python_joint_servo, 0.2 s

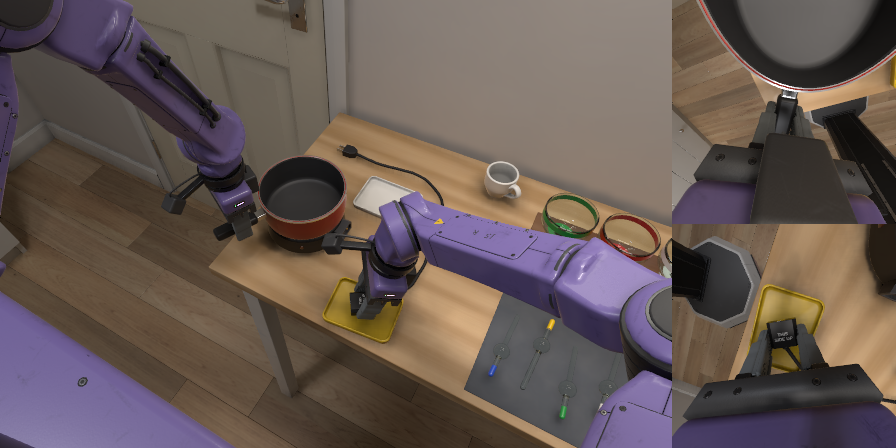R joints 95 16 60 90 93 62 -76, 447 20 34, -14 22 -96, 84 55 1, 37. L joints 140 3 -2 115 5 -29 -23, 446 267 85, 0 0 -100, -48 -88 0, 25. Torso joints 727. Camera 108 -144 741, 51 32 -80, 50 -87 -3
right.servo_j([1.652, 0.271, 1.055, 1.570, 1.625, 1.076, -1.323])
right.gripper.move(0.037)
left.servo_j([2.442, 0.050, -0.035, 2.006, 0.088, -0.504, -0.395])
left.gripper.move(0.025)
torso.move(0.727)

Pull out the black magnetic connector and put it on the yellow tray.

right.servo_j([1.650, 0.272, 1.055, 1.571, 1.626, 1.077, -1.330])
right.gripper.move(0.000)
left.servo_j([2.442, 0.053, -0.035, 2.007, 0.086, -0.499, -0.398])
left.gripper.move(0.000)
